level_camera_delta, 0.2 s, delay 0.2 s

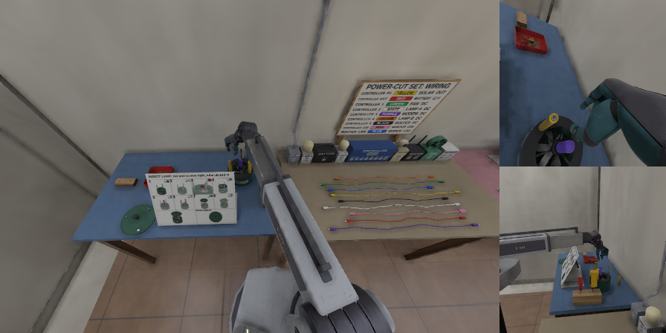R -100 665 666, -1 100 -3, -71 1 71, 16, tips 15 23 122, 16 72 123, 6 36 87, -8 31 78, -18 32 70. Base. Camera 893, 0 77 64, 100 0 0

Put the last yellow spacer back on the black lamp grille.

R528501591501507500501t500500500i500501500m500500500r500500499l500500500 B500500500
